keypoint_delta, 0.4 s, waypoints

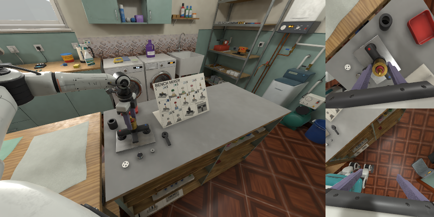R 391 127 -9, 0 100 0, 92 0 -38, 128. L -176 448 438, 0 100 0, 15 0 99, 58. Base. Head 22 38. Camera 558, 0 61 79, 100 0 0

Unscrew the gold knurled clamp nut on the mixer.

R500500500 L501499500556500463444501538 B499500500 E499500
